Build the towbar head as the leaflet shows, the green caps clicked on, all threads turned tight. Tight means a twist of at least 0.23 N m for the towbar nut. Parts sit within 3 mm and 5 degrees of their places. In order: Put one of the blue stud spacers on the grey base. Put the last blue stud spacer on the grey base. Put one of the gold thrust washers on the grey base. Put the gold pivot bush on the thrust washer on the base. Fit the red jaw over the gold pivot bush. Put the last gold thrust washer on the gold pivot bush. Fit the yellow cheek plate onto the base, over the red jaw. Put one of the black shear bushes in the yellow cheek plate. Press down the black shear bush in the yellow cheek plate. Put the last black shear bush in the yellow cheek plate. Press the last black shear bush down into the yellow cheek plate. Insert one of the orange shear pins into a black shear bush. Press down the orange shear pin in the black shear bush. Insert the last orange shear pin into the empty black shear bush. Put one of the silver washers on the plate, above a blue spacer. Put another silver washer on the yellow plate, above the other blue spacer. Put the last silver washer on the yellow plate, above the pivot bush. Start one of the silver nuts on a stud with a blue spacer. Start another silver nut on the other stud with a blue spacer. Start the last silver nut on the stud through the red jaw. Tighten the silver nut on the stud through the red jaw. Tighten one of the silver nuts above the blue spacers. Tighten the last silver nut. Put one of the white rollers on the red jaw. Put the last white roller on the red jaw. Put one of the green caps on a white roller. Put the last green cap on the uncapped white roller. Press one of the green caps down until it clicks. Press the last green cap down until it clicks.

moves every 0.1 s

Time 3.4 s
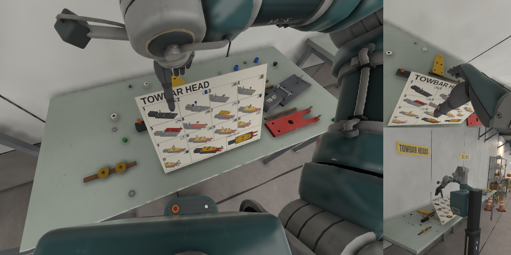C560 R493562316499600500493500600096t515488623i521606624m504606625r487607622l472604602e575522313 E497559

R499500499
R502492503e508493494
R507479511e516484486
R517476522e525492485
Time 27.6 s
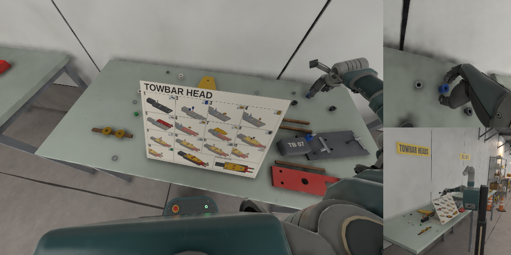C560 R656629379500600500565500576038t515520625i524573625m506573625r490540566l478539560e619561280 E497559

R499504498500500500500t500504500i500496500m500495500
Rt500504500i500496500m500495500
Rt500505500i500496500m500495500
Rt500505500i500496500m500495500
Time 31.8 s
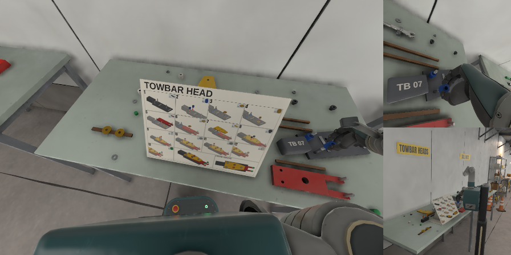C560 R627611302500600500557500582014t516531624i524560626m506560625r490543556l478542550e620547199 E497559

R500503501503500496500
R500504501
R499503500
R499502500
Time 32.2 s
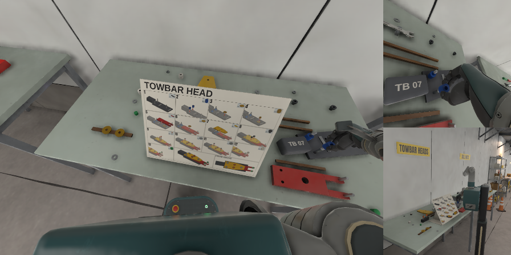C560 R627613302503600503557496582014t516531624i524560626m506560625r490543556l478542550e620548199 E497559

R499502500
R499502500
R499504500
R499507500
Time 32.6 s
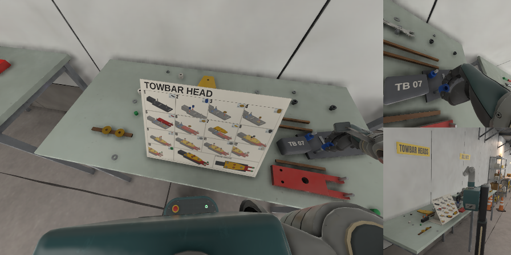C560 R627615302503600503557496582014t516531624i524560626m506560625r490543556l478542550e620548199 E497559

R498511500
R498513500
R499514500
R499513500e502505502
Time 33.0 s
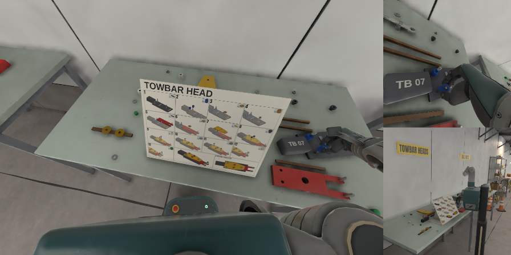C560 R627620302503600503557496582014t516531624i524560626m506560625r490543556l478542550e620548200 E497559

R499513500e502506502
R499513500e502506503
R499513500t499521493m500487494e502505503
R499509501e502502503
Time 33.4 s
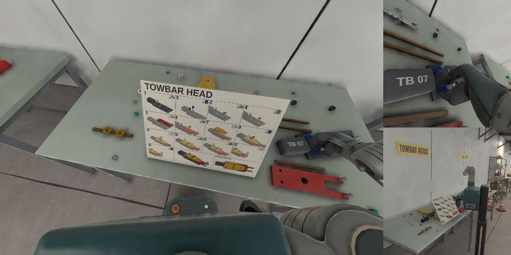C560 R627627302503600503557496582014t515531625i524560626m506560625r490543556l478542550e621552201 E497559

R499506500
R499503500
hold
hold
Rt500511497i499495498m499493497
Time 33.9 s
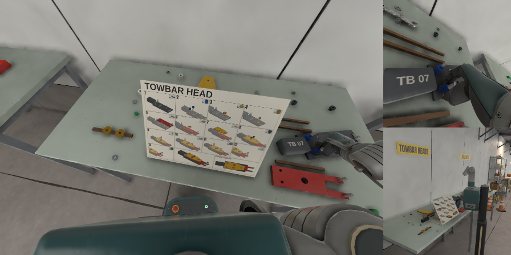C560 R627628302503600503557496582014t514531625i524560625m507560625r490543556l478542550e622552202 E497559

Rt501500500i500499500m500499500
Rt500499500i500501500m500501500
Rt500499500i500502500m501502500
Rt500499500i500502500m500502500
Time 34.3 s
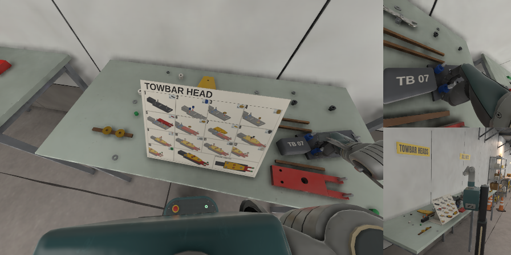C560 R627628302503600503557496582018t515528625i524562626m507561626r490543556l478542550e621552202 E497559

Rt500498500i500503500m500503500
Rt500492500i499509500m500510500r500498504l500499503
Rt500488500i499513500m500514500r500499504
Rt500485500i500516500m500517500r500498507l501498506
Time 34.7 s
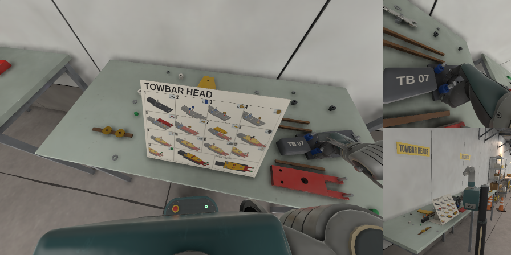C560 R627628302503600503557496582034t515521625i524570626m507571626r490542558l478541553e621552202 E497559

Rt500484500i500517500m500517500r500500504l501499503
Rt500489499r500500504l501498503
Rr500500502l501499503
Rr500500502
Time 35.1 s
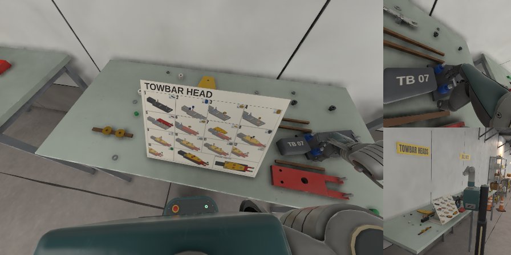C560 R627628302503600503557496582065t514507624i524587626m507587626r490541563l479539557e621552202 E497559

Rr500500502l500500502
R499491500
R500477499r500499501
R507467493
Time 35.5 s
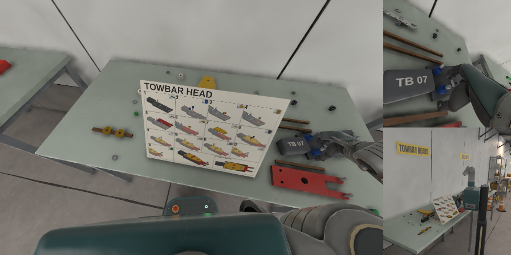C560 R627623302503600503557496582066t514506624i524587626m507587626r490541565l478539559e621550200 E497559

R518466482r500499501e485486476
R525471477e482486472
R524479478e485487480
R517487486e491490489
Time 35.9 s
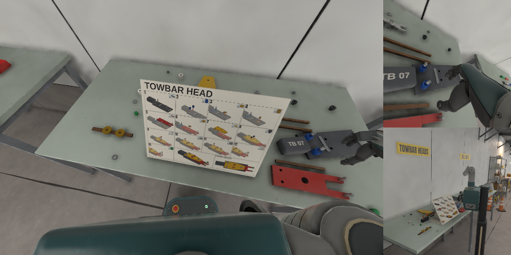C560 R637611294503600503557496582066t515506624i524587626m507587626r490540566l478539559e614544191 E497559

R507494494e496495495
hold
hold
hold
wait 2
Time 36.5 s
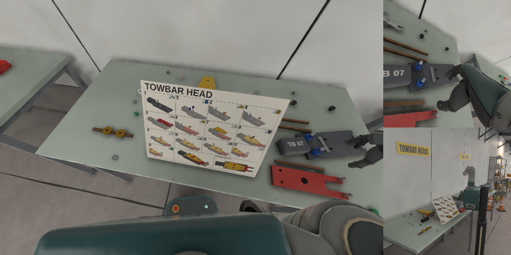C560 R639610292503600503557496582066t515506624i524587626m507587626r490540566l478539559e613543190 E497559

R498501501
hold
hold
hold
B498499503
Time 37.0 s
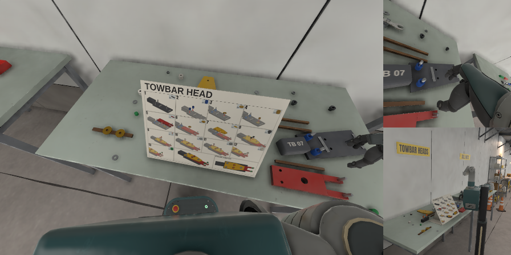C560 R638611292503600503557496582066t515506624i524587626m507587626r490540566l479539559e613543190 E497559

B494496513
B487491529
B480485544
B473480557
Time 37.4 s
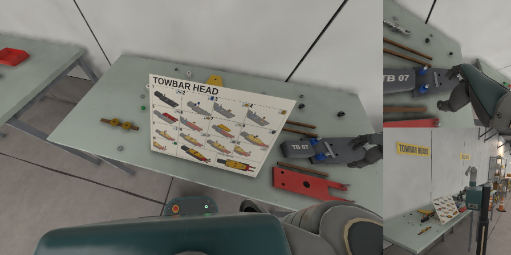C560 R639611292503600503557496582066t515506624i524587626m507587626r490540566l479539559e612543188 E497559

B469476566
B467474572
B467473574
B468474573
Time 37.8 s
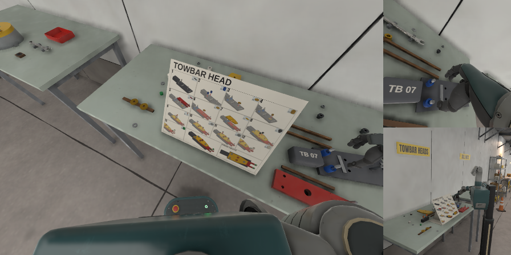C560 R639611292503600503557496582066t515506624i524587626m507587626r490540566l479539559e611543189 E497559

B469475570
B472478562
B477482552
B483487538
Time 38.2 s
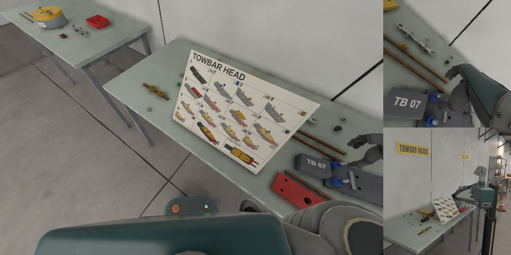C560 R638611292503600503557496582066t515506624i524587626m507587626r490540566l479539559e612543190 E497559

R498499502 B489492524
hold
hold
hold
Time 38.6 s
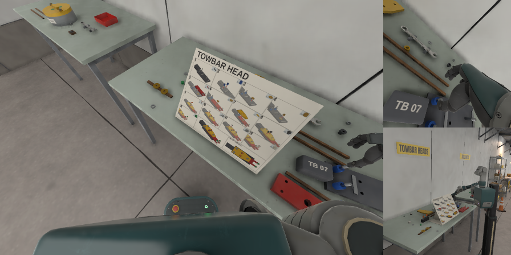C560 R638610292503600503557496582066t515506624i524587626m507587626r490540566l479539559e613543190 E497559

hold
hold
hold
hold
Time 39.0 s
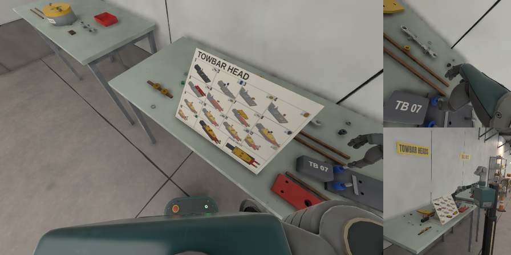C560 R638611292503600503557496582066t515506624i524587626m507587626r490540566l479539559e613543190 E497559

hold
E497499
E480495
E450489
E415481
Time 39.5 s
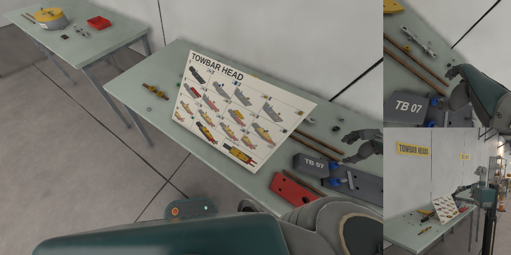C559 R634611301503600503552496586066t515506624i524587626m507587626r490540566l479539559e616544197 E493558

E389476
E378473
E386475
E412480
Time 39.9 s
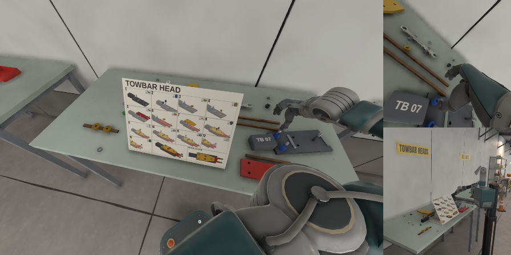C553 R590612351501600504507496600066t515506624i524587626m507587626r490540566l479539559e621545250 E465552

E447488
hold
hold
hold
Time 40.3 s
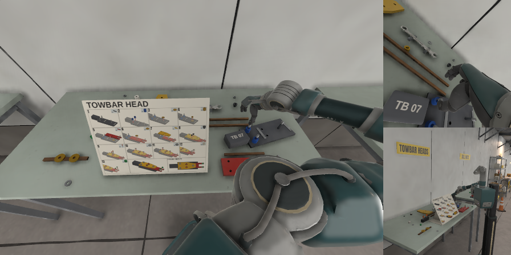C551 R567613364500600504488496599066t515506624i524587626m507587626r490540566l479539559e616546270 E455550

hold
hold
hold
R498483500
R497465501
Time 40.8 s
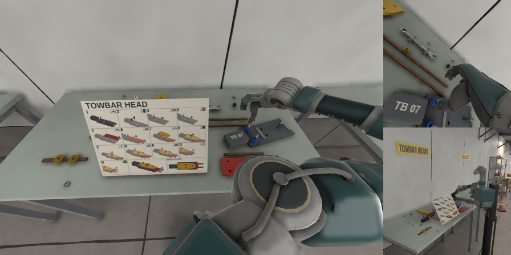C551 R566609364500600504488496599066t515506624i524587626m507587626r490540566l479539559e616545270 E455550

R494452502e498490500
R490447505e498493506
R485445509499501500500e498494515
R480447511e496493524
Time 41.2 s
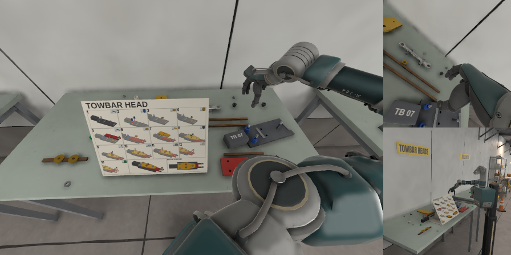C551 R562587367500600504489496599066t515506624i524587626m507587626r490540566l479539559e615541272 E455550

R475450514e494494532
R471453517e491495539
R465458521e487498548
R461464523e482501554
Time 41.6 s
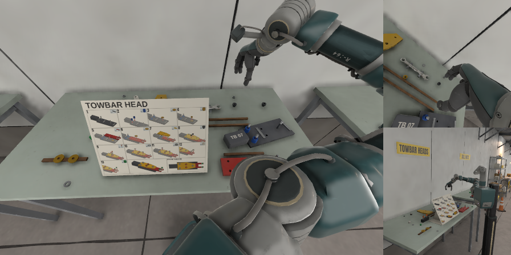C551 R550567374500600503489497599066t515506624i524587626m507587626r490540566l479539559e611539288 E455550

R458469525e477508559
R456473527501501500500
R454478527
R453483527
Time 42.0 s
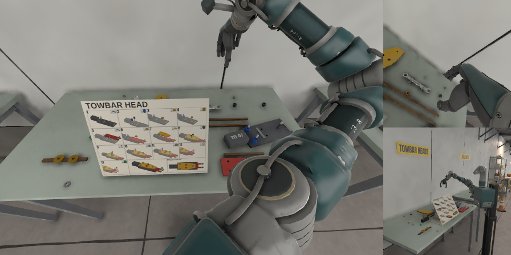C551 R532557385500600503490497599066t515506624i524587626m507587626r490540566l479539559e599545314 E455550

R453487528500500500500
R451491528e428542558
R449493528500501500500e432522542
R449493527e446499528
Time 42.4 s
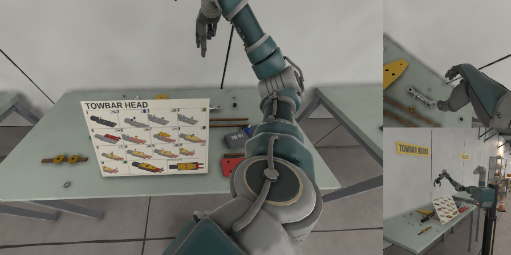C551 R511554397500600502491498600066t515506624i524587626m507587626r490540566l479539559e571561338 E455550

R451495527e454489520
R453496528e457485516
R451497529501500500500
R450497529
